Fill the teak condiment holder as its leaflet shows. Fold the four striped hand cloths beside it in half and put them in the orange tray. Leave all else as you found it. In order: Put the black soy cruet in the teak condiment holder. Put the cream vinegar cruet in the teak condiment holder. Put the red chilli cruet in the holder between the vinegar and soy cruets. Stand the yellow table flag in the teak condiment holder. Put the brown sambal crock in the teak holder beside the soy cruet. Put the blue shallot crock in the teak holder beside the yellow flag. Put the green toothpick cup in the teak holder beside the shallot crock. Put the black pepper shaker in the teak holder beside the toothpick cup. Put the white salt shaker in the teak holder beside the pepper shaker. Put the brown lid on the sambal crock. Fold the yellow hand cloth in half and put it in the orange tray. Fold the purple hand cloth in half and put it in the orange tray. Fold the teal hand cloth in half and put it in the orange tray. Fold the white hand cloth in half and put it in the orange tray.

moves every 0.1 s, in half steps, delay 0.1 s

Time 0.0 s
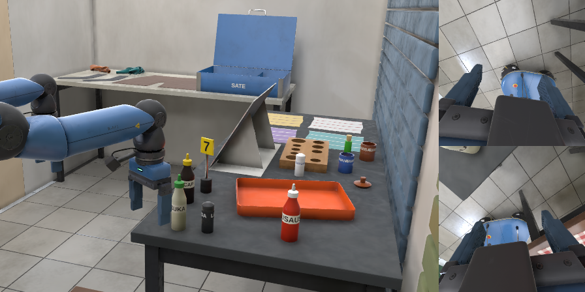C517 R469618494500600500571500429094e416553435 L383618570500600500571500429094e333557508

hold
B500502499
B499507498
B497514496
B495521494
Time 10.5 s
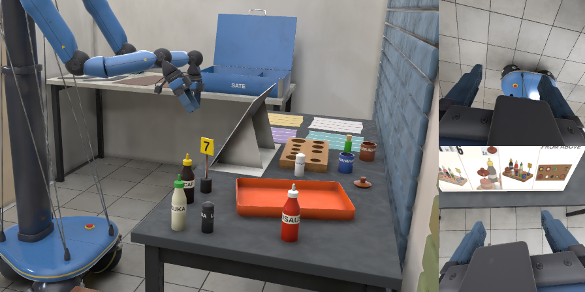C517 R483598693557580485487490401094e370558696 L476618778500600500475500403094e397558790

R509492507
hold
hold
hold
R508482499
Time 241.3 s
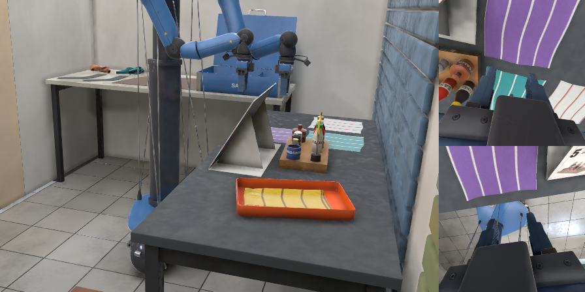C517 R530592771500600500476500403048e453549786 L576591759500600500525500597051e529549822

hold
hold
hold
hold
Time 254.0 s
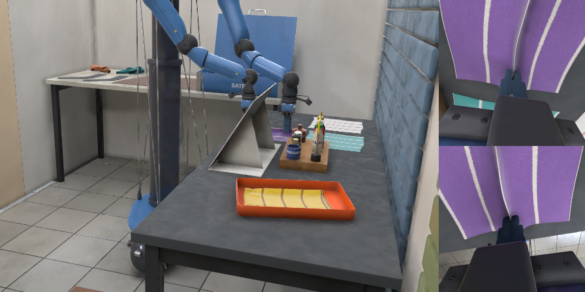C517 R539636779500600499473500404003e467544787 L584635766500600500527500596002e533550822

R497466501 L500466500
R500462500 L500462500
R500462500 L500460500
R500460500 L500460500
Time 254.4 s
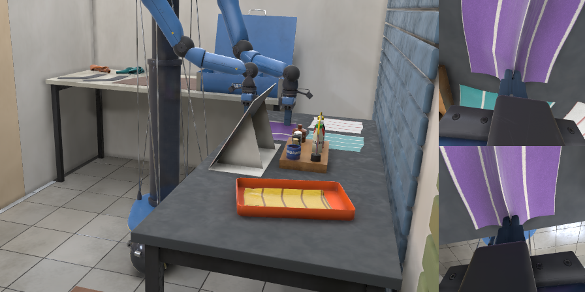C517 R539628779500600499473500404003e463547788 L584627766500600500527500596002e532552824

R500460500 L500460500
R499460502 L498460499
R499460502 L498460499
R500458500 L500458500
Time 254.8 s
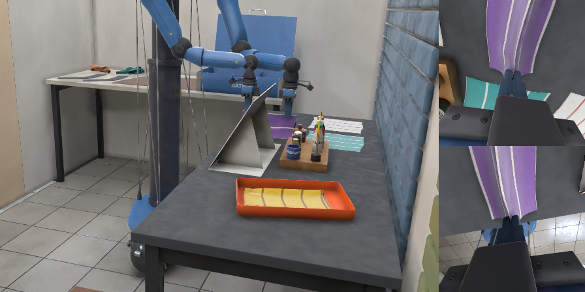C517 R539619779500600499473500404003e460548788 L584619766500600500527500596002e530552825

R500456500 L500456500
R500454500 L500454500
R500452500 L500452500
R500452500 L500452500
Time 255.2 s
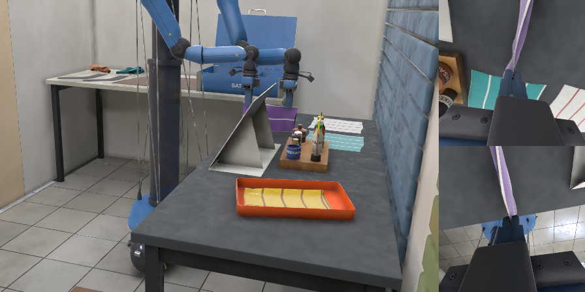C517 R539609779500600499473500404003e459549788 L584608766500600500527500596002e530553825

R498454499 L500454500
R498458499 L500458500
R500466500 L500466500
R499476502 L500476500
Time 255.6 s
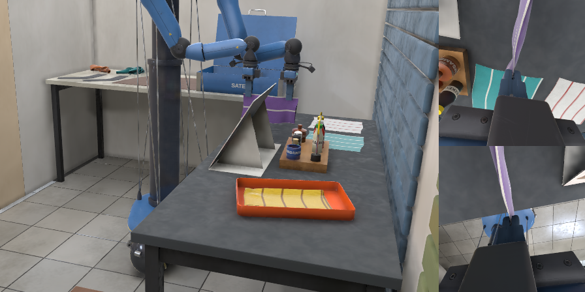C517 R539599779500600499473500404003e460549788 L584599766500600500527500596002e531552825

R499482502 L500482500
L500490500
hold
R500500500
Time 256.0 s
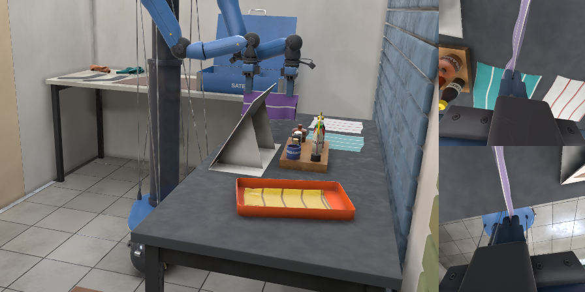C517 R539596779500600499473499404003e460549788 L584596766500600500527500596002e531552824

hold
hold
hold
hold
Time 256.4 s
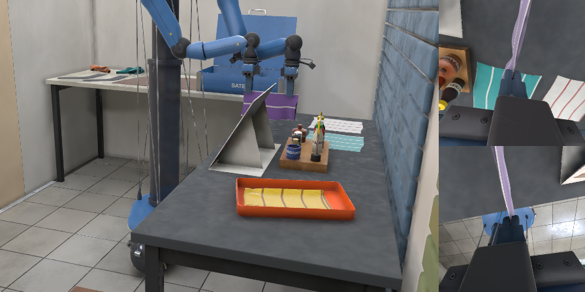C517 R539596779500600499473499404003e460549788 L584596766500600500527500596002e531552824

hold
hold
hold
hold
R500496500 L500496500
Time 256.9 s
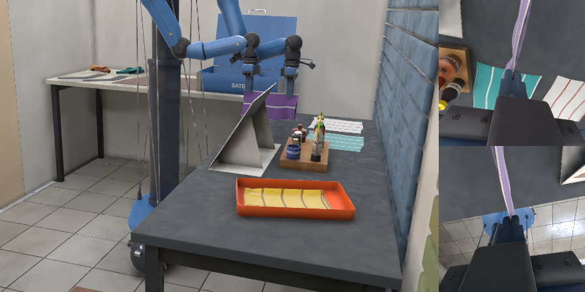C517 R539596779500600499473499404003e460549788 L584596766500600500527500596002e531552824

R500486500e500486500 L500486500e499488502
R500478500e500476500 L500478500e499478502
R500482500e500480500 L500482500e499480502
hold
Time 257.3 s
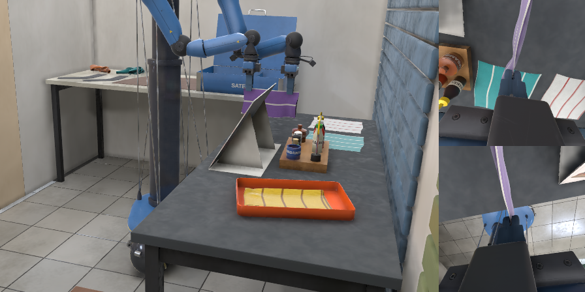C517 R539593779500600499473499404003e460546788 L584592766500600500527500596002e531549824

hold
hold
hold
B499499500
B496495500
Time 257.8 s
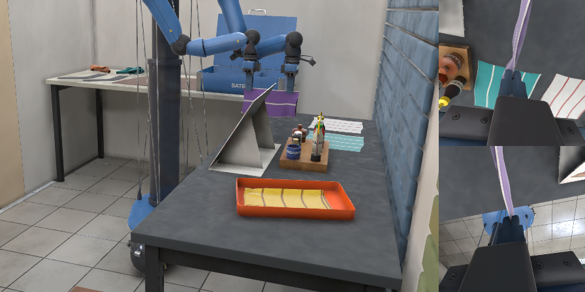C517 R539593779500600499473499404003e460545788 L584592766500600500527500596002e531548824

B492488501
B486481501
R492496502501500498500 B481474501
L490494501 B477468501
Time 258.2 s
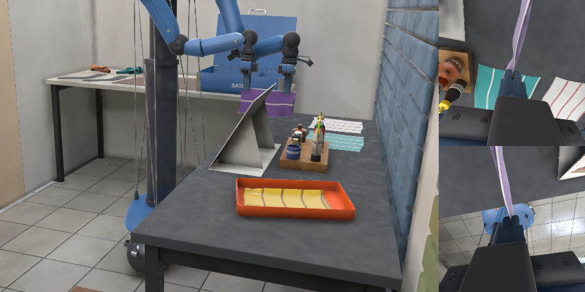C517 R535593779499600499473499404003e455545788 L579593766500600500527500596002e525548824

B474463501
R496498499 B471460501
B470458501
B470457501
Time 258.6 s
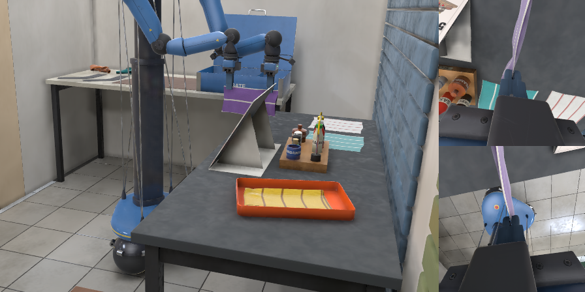C517 R514592780500600500473500404003e435545789 L559592767500600500527500596002e506548825

B470458501
B470459501
B472461501
B475465502
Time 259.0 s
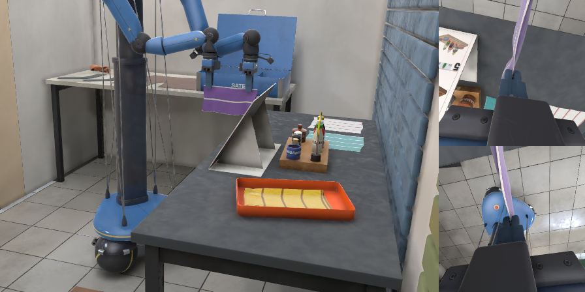C517 R491592781500600500473500404003e412545790 L536592768500600500527499596002e482548826

B478469501
B482475501
B486481501
B491488500
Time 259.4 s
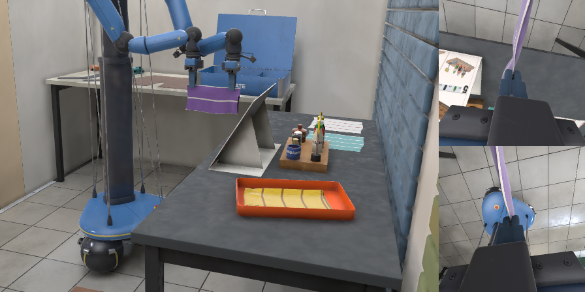C517 R473592782501600500474500404003e395545790 L518592769501600500526499596002e465548827

hold
L504502501 B501498500
B505495501
B507490502
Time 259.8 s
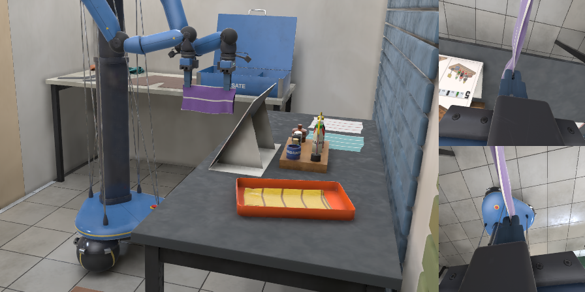C517 R469592782501600500474500404003e391545790 L514592769501600500526500596002e461548827

B510486502
B512481502
B515477502
B518474503
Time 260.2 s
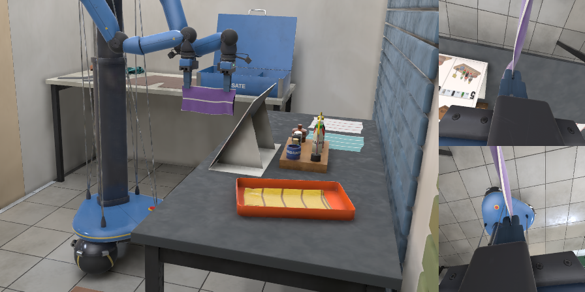C517 R468592776500600500474500403003e389545783 L513592764500600500526500597002e459548820

B520471504
B523468504
B525464504
B527461505
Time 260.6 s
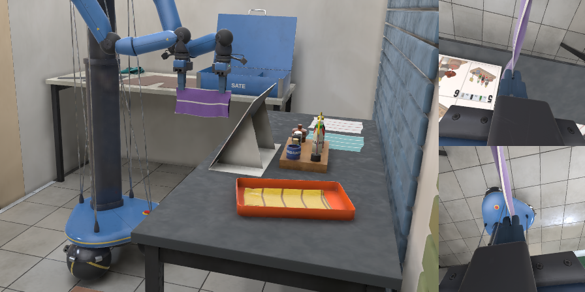C517 R463592762500600500475500403003e384545769 L508592750500600500525500597002e453548807

B529459505
B531456505
B532454505
B534452506
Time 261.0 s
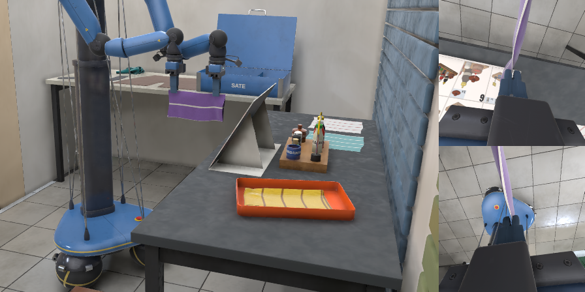C517 R456592742500600500477500403003e377545748 L501592731500600500523500597002e446548787

B535451506
B536449507
B537448507
B537447506
